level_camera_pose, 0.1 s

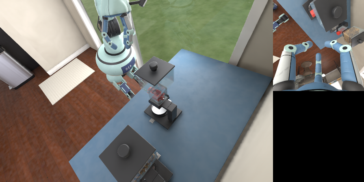R -110 265 425, -7 94 -32, -25 -33 -91, 40, tips 0 -28 146, 24 14 147, -24 14 147. Base. Camera 686, -17 78 60, 98 22 0
R472566356493594468475467409040t500500500i500500500m500500500 B500500500

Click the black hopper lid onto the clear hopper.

done
